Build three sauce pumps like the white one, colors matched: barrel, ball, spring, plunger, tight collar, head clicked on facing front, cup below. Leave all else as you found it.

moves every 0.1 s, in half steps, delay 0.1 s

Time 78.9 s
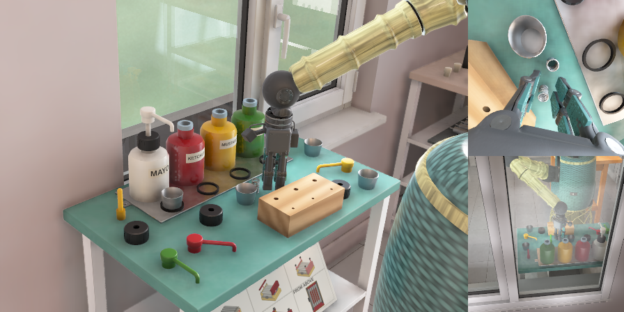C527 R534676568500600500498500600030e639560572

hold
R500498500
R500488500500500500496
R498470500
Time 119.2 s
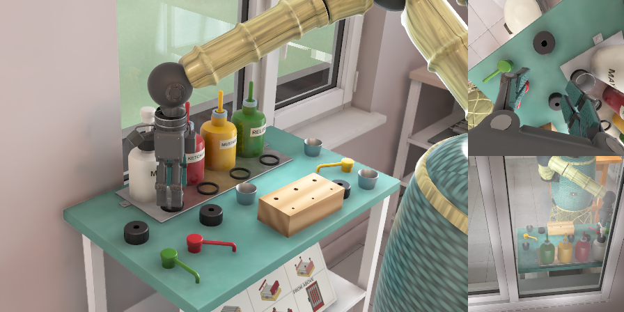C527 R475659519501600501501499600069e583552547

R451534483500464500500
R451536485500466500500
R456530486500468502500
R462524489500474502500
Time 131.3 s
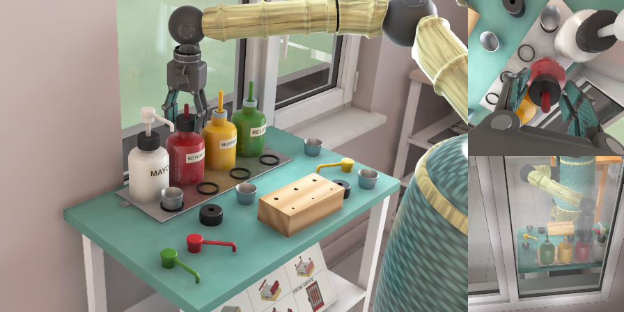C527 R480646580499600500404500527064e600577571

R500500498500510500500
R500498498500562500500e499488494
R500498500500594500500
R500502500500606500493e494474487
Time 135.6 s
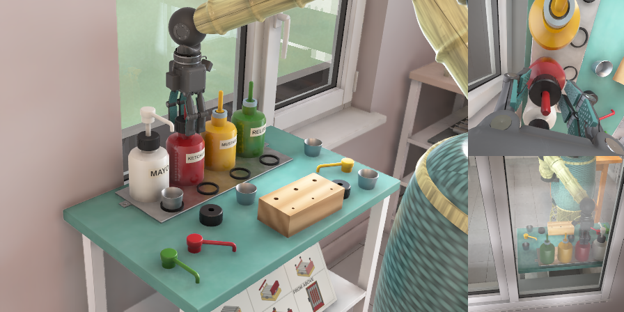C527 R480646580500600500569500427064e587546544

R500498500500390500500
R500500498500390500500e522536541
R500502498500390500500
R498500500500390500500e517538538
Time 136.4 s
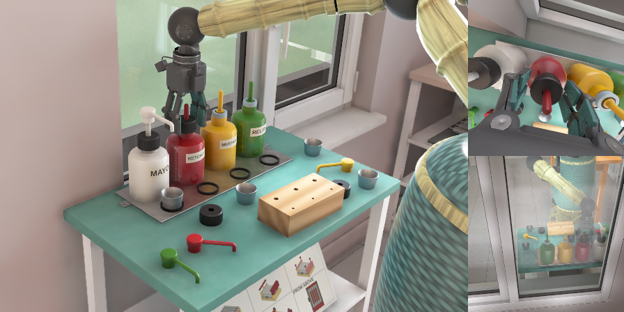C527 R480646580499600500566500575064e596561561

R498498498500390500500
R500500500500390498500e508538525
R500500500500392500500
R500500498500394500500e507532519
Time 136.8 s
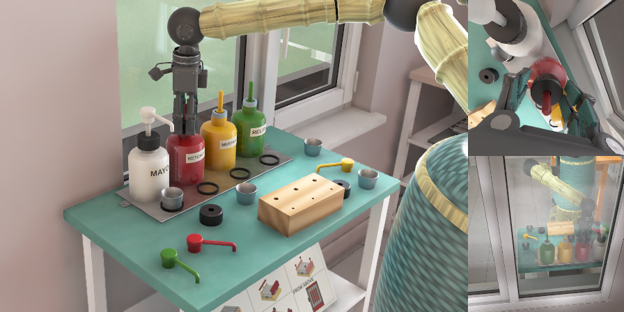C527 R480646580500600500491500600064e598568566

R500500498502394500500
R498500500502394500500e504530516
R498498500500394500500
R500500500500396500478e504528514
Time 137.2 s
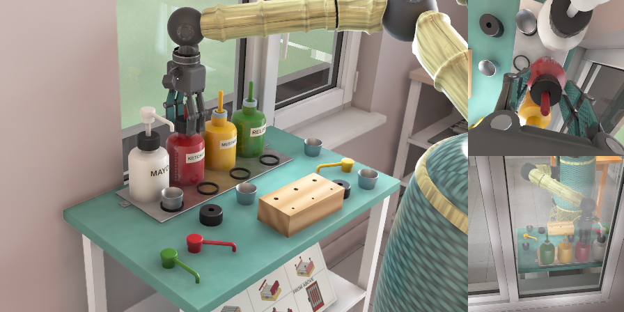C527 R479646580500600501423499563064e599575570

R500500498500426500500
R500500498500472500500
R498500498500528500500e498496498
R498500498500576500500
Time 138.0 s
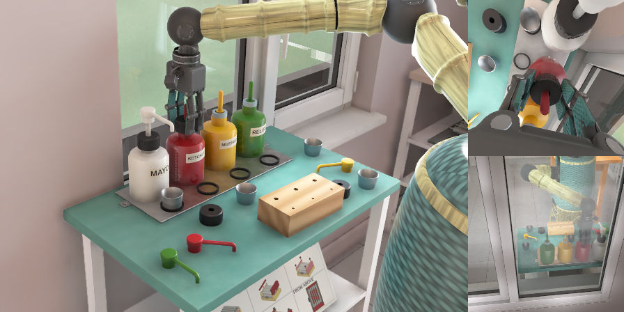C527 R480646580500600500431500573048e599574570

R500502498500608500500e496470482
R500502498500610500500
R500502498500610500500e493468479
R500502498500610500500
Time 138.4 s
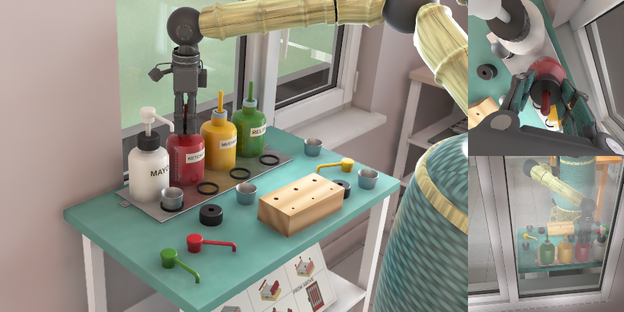C527 R479646580500600500505500600048e597567565

R501502496500610502500e492466475
R501502496500612502500
R501502496498612500500e488466471
R501502496498612500500
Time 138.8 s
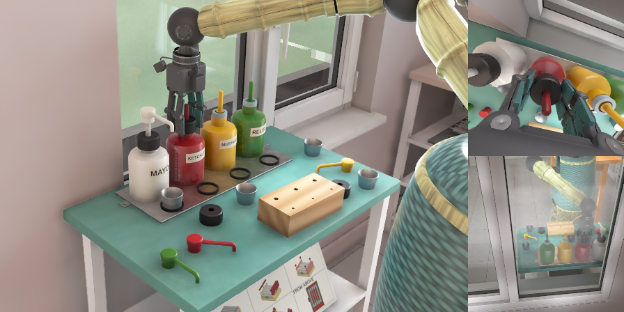C527 R479646580499600501576500565048e595560560

R499502496498610500500e483468468
R499502496498610500500
R499502496498612502500e483468464
R499504496500612502500
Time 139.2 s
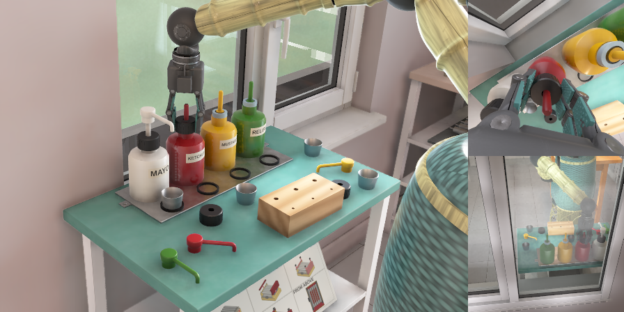C527 R479646580500600500599500488048e591552552

R500504498500610502500e478468459
R500504498500610502500
R500504498500612502500e473470451
R500504498500612500500
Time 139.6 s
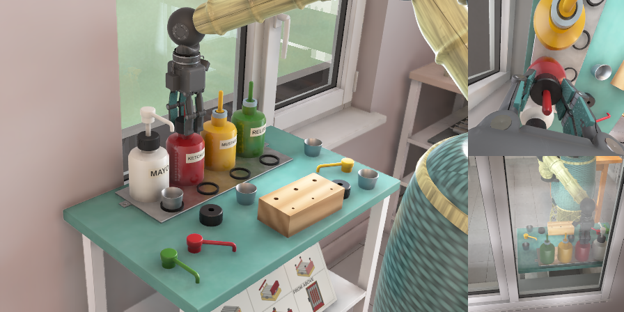C527 R480647580500600500559500419048e586545543

R500504498500590500516e476480457
R500502498500544500500
R500502500500488500500
R500498502502436500500
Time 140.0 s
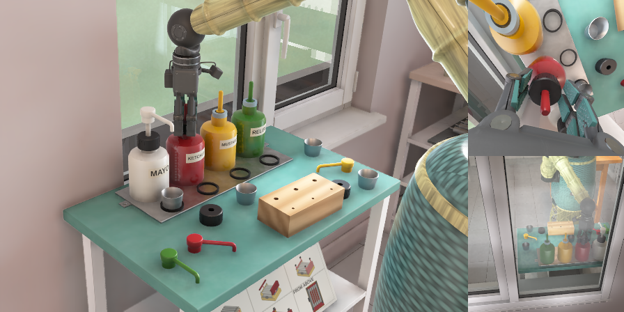C527 R479647579500600500501500400065e581542535

R500500500502402500500e531522548
R500500498500390500500
R500500502500388500500
R500498498500388500500e527534549
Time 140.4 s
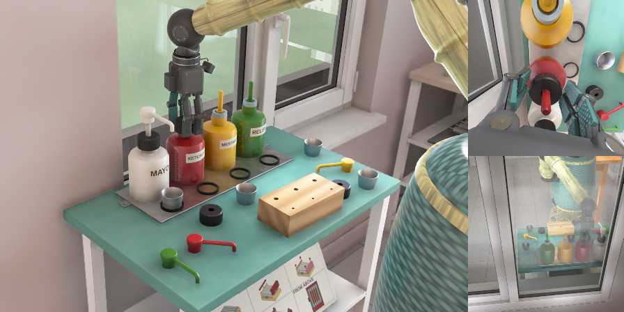C527 R479647580500600500559501419065e586545543

R497498496500388500500
R500502500500390500500e523538545
R500500500500390500500
R500500498500390500500e517538538
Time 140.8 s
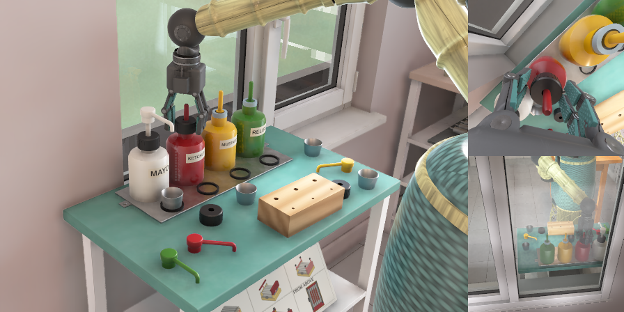C527 R479647580499600500599501489064e592553553

R500500498500390500500
R498500500500388500500e515538532
R500500500500388498500
R500500500502390500500e512538531
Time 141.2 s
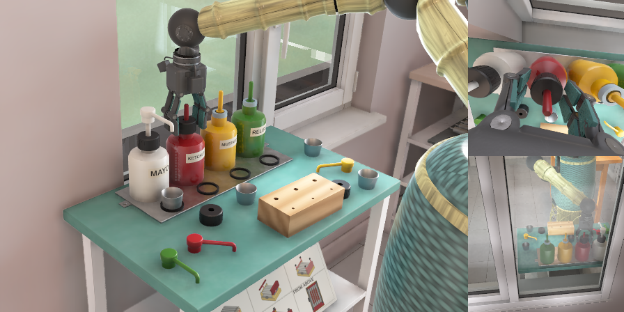C527 R479647580499600500575501566065e595560560

R500500500502390500500
R500500500500390500500e510536525
R498498498500390500500
R500500498500392500500e505532520
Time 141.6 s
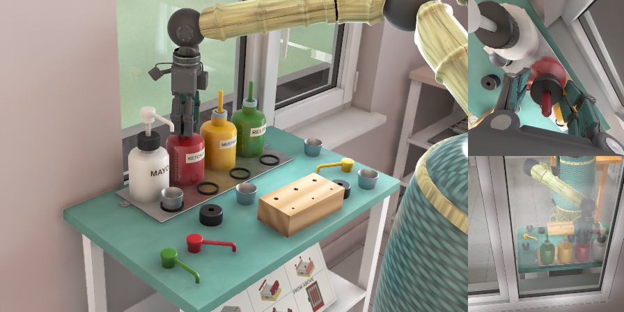C527 R480647580500600500503500600065e598568566

R500498498500394500500e505534520
R500500500500394500500
R498500500502394500500e504530516
R500500498502394500500
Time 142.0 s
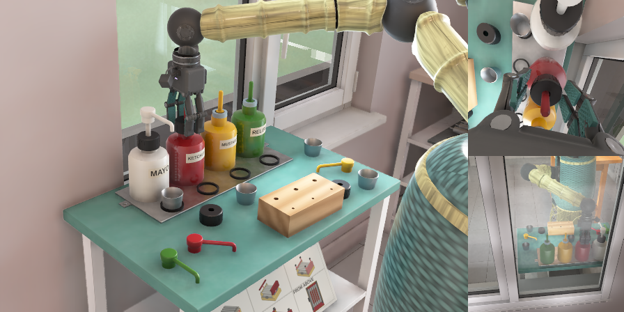C527 R479647580499600500431500572064e599574570

R500500498500406500478e504524512
R500500500500446500500
hold
hold
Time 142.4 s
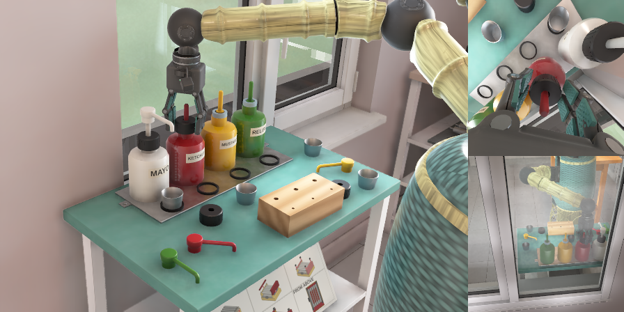C527 R480647580500600500402500518049e600579572

hold
R498500500500502500493
R498500500500502500504
hold
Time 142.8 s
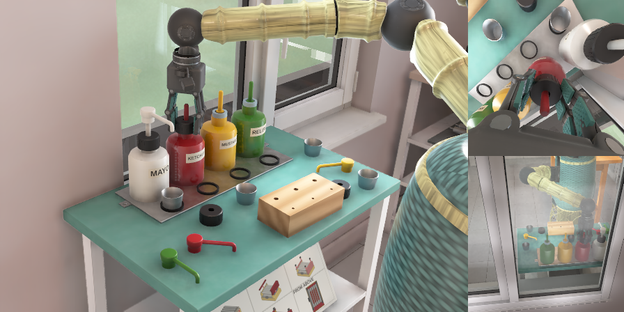C527 R480647580500600500401500517048e600579572

hold
R498500500500544500500
R498500500500588500500e499480490
R498500500500606500500
R500500500500606500500e496472486
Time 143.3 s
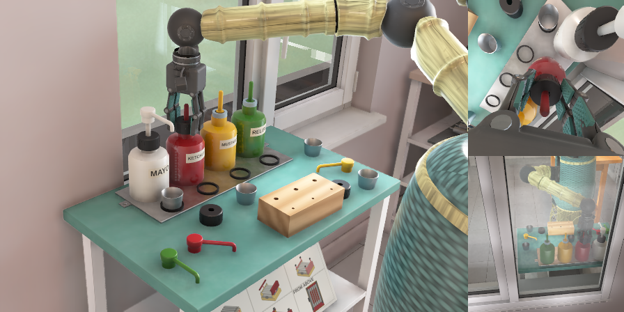C527 R480647580500600500411500546048e599577571

R500500498500606500500
R500500498500606500500e496472482
R500500498500608500500
R502500498500610500500e493468481
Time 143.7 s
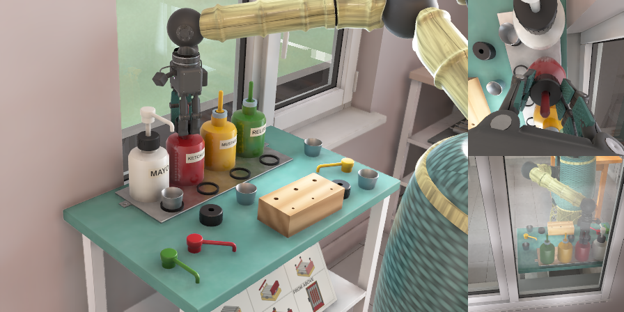C527 R479647580500600500470500595048e598571568

R502500498500610500500
R502502498498612500500e493466477
R501502496498612500500e490468475
R501502496498610500500
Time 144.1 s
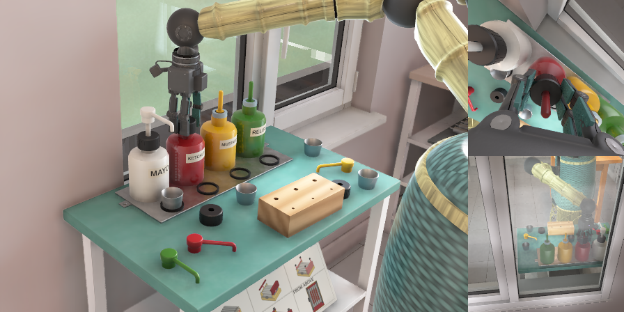C527 R479647580500600500550500587048e596564563

R501502496498610500500e488466471
R501502496498612500500
R501502496498612500500e485466468
R501502496500612502500
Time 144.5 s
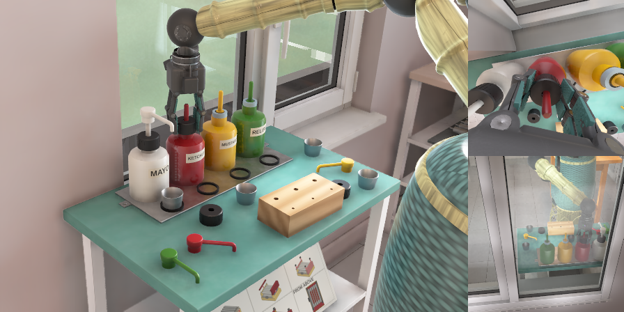C527 R479647580500600500597500523048e593556556

R501502496500610502500e483466462
R499502496500610502500
R499502496500610502500e478468457
R499502496500612502500
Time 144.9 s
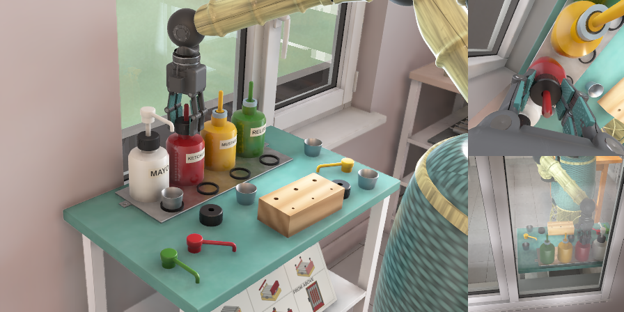C527 R480647580500600500583500444048e589549548

R499502496500612502500e473470451
R500502498500610500500
R500502498500578500500e477482463
R498502498502534500500
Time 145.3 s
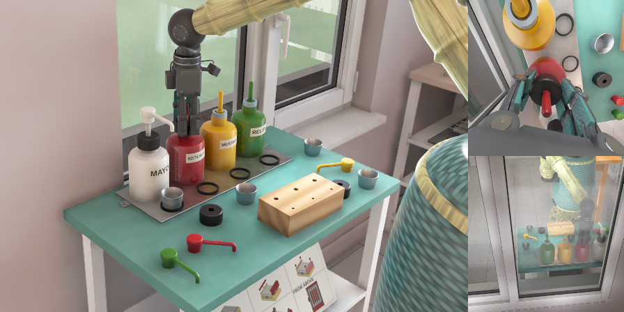C527 R480647580500600500515500401048e583543538

hold
hold
R500500500500500500500
hold
hold
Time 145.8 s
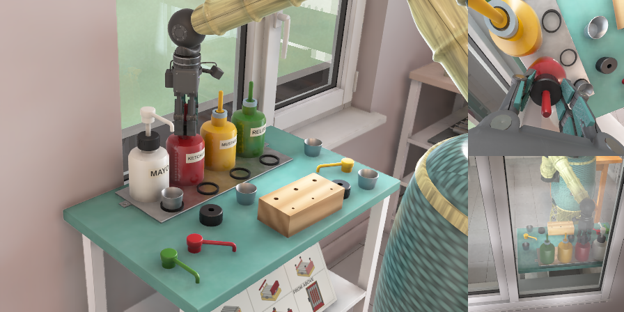C527 R480647580500600500499500400048e582542536

hold
R498500498500496500516
R498502498500488500500
R500502500500458500500
R500500500500428500500e523516535
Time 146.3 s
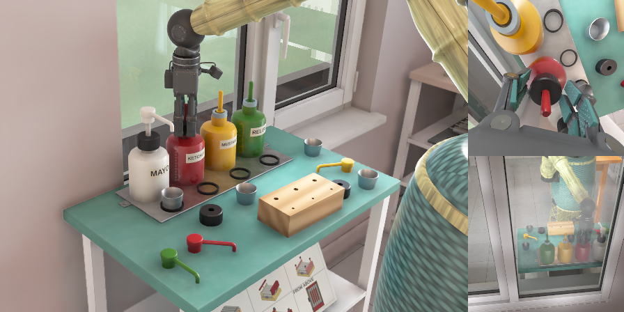C527 R479647579500600500507500400064e582542536

R500500500500412500500
R500500500500408500500e526524543
R500500498500408500500
R500500498500410500500e526528541
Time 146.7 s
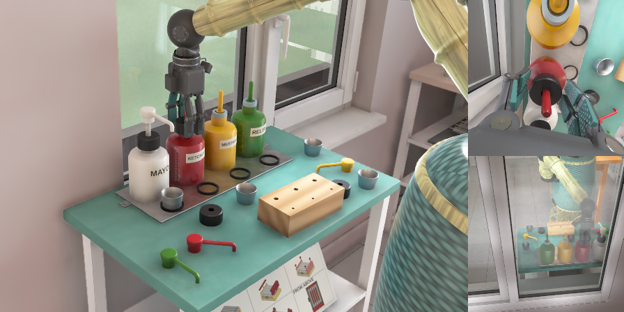C527 R480648580500600500566500425064e586546544

R500498498500410500500
R500500500500410500500
R498500500500408500500e519530534
R498500498500414500478
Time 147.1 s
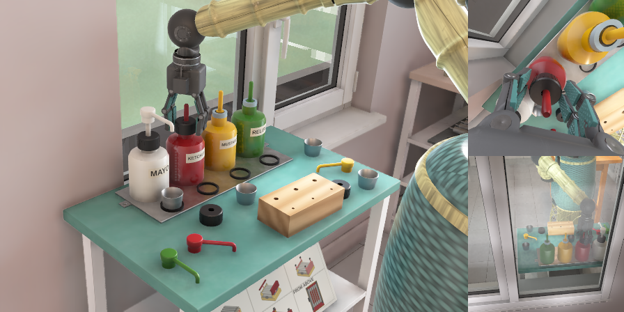C527 R480647580500600500598500482064e591552552

R500500500500448500500
R500500498500492500500
R500500498500538500500e495490491
R500500498500574500500
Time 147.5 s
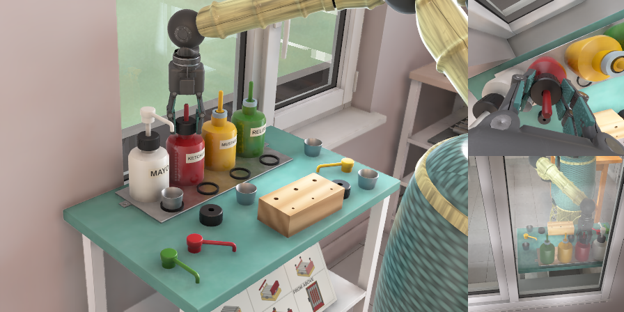C527 R480648580499600500600501508048e593555555

R500500498500590500493e484474470
R502500498500592500504
R502500498498592500500
R502500498500592500500e479474463
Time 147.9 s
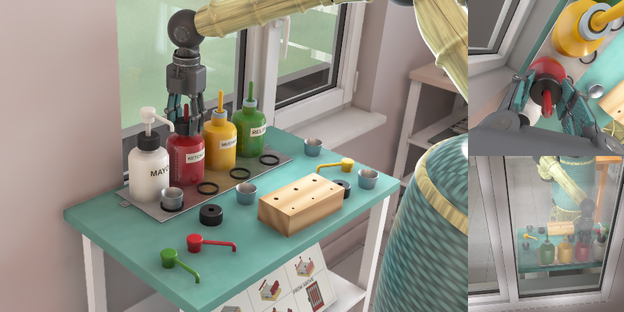C527 R479648580500600500585500447048e590550550

R502500498500592500500
R502500500500592500500
R502500500500592500500e474476457
R502500500500586500500
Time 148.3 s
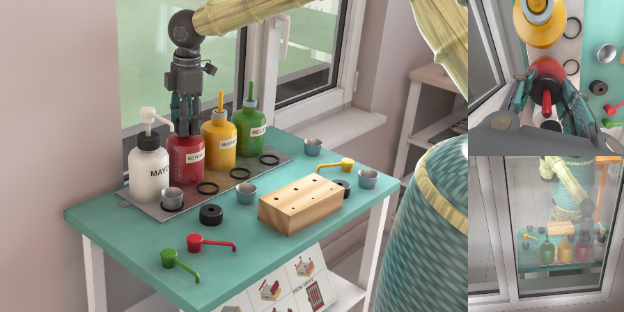C527 R479648580499600500533500405048e585545541

R502500500500556500500
hold
hold
hold
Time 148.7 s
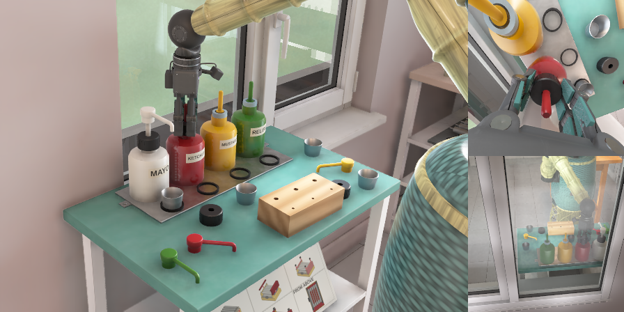C527 R479648580499600500500500400048e582542535

R502500500500498498516
R502500500500490498500e506504511
R502500500500454500500
R500500500500416500500e526520541
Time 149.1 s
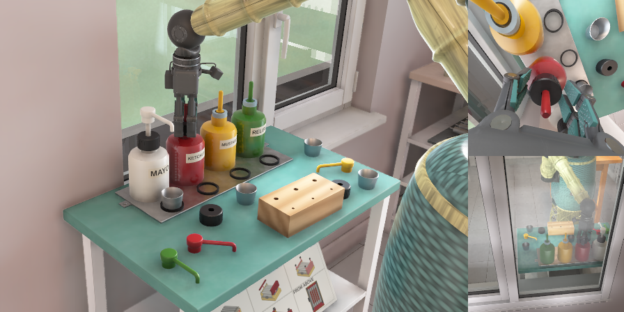C527 R479648580500600500507500400065e582542536

R500500498500398500500
R498500500500396500500e529530546
R500500500500396500500
R500500500500396500500e524532545
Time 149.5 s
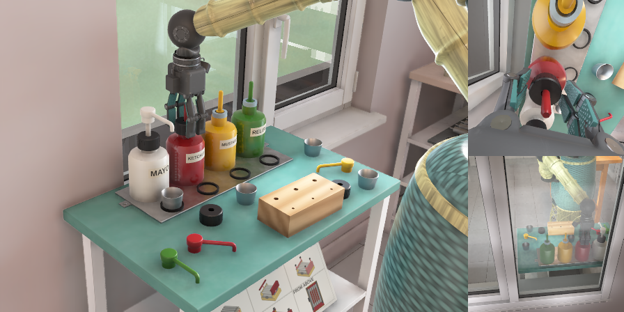C527 R480648580500600500573500431064e587547545

R500498498500396500500
R498498498500396500500e522534539
R500500498500396500500
R500502500500396500500e517536534
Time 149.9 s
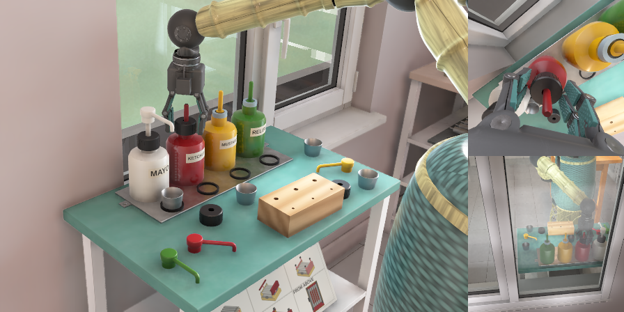C527 R479647579500600500600500502064e592554554

R500500498502396500500
R498500500502396500500e514536530
R498498500500396500500
R500500500500396500500e512536529
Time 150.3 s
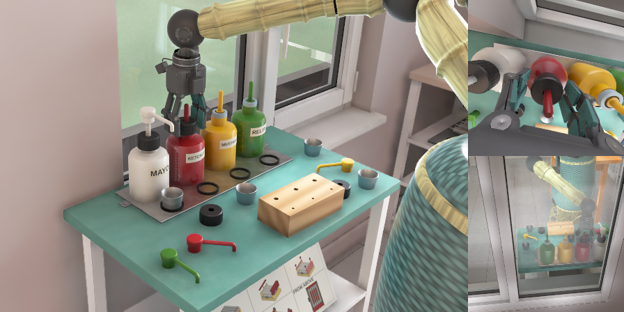C527 R479648579500600501570500571064e595561561

R500500498500396500500
R500500498500396500500e507534523
R500500500500396500500
R500500500502404500478e507530519
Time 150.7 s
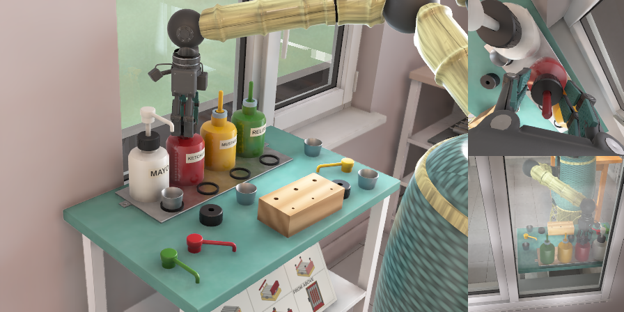C527 R479647580499600500500500600064e598568566

R500498498502440500500
R500500498500488500500
R500502498498542500500
R500502498498584500500e492476485
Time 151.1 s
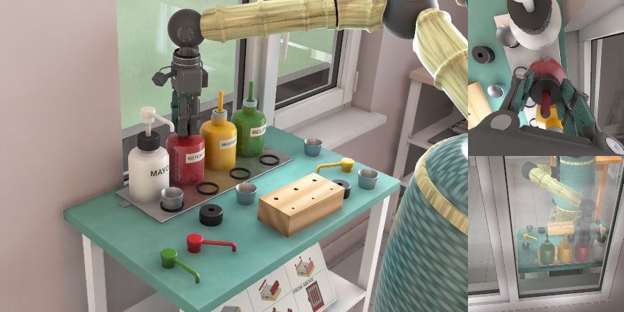C527 R479647580499600500470499595048e599572569

R500502498498604500500e491472481
R502502498498608500493e491472481
R502502498498606500504
R501502496498606500500e489470477
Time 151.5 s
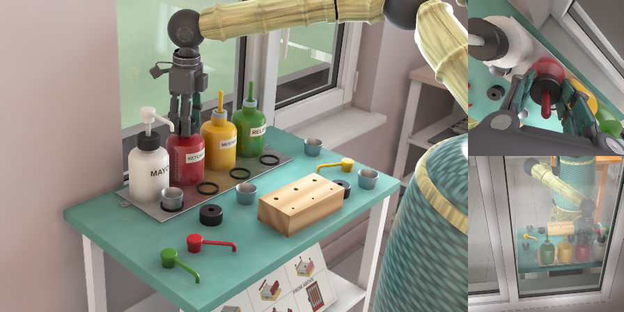C527 R479647580499600501543499591048e597566565

R501502496498606500500
R501502496496606501500e486470474
R501502496498606500500
R501502496498606502500e486468472
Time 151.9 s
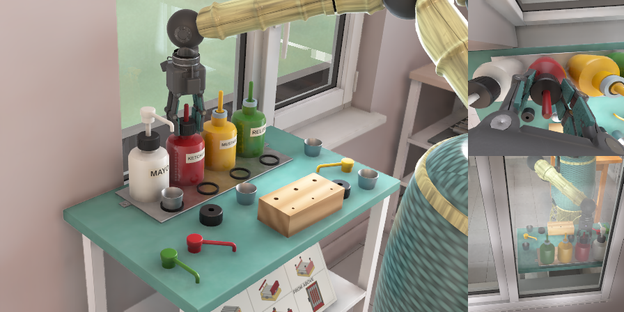C527 R479647580500600501594500535048e594559559

R501502496498606502500
R501502496498606502500e485470468
R499502496498606502500
R500502498498606502500e480468460
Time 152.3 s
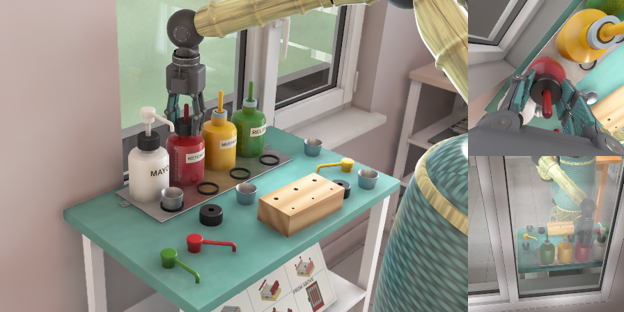C527 R480648580500600500591500459048e591552552

R500502498500606502500e480468460
R500502498500606502500
R500502498500604502500e475472453
R500502498502598500500
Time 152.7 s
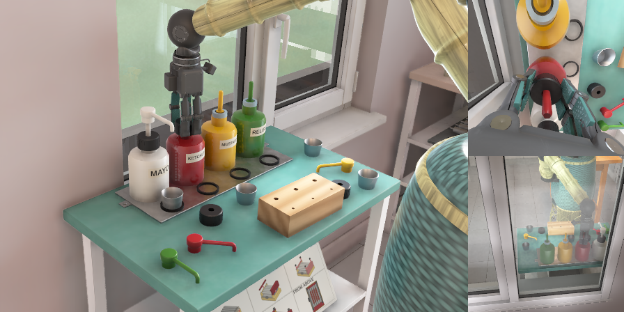C527 R480648580500600500536500407048e586546543

R500502500502562500500
hold
R500502500502504500500
hold
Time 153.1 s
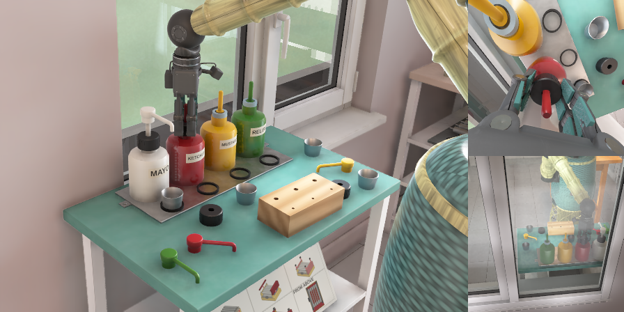C527 R479648580500600500500500400048e582542536

hold
R500500500500500500500
hold
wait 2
R500500500500498500516
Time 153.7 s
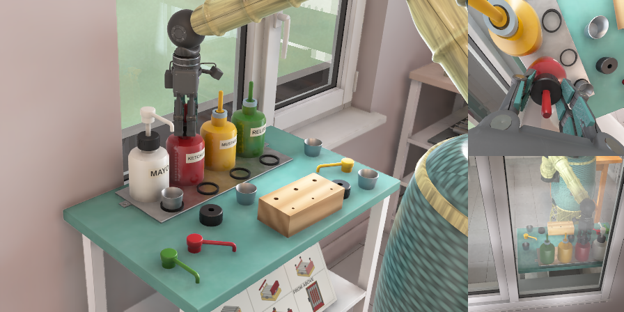C527 R479648580500600500500500400048e581542536

R500502500502488500500
R500502500502454502500
R500500498500416500500e528518541
R500498500500398500500
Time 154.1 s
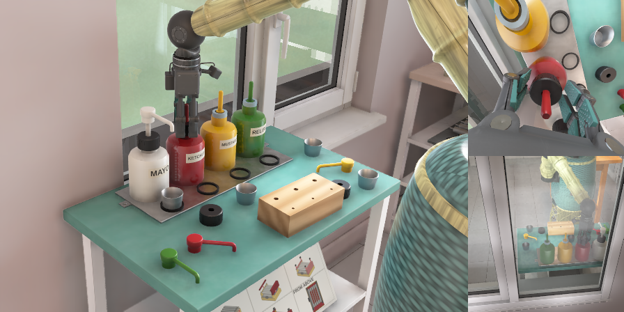C527 R479648580499600501523501403064e583543537

R500500500500396500500e529530548
R500500498500396500500
R500498498500396500500e524534545
R500498500500396500500
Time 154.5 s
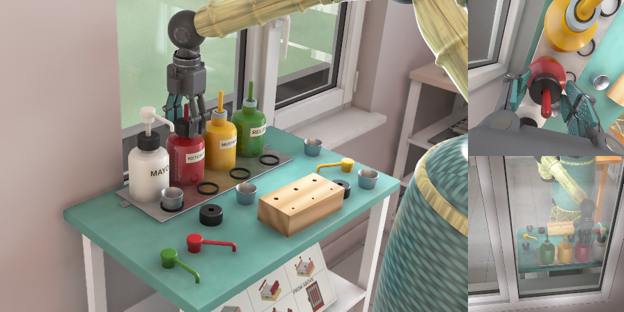C527 R480648580499600501585501447064e589549547

R498500500500396500500e520534540
R498500498500396500500
R500500500500396500500e515536536
R500500498500396498500
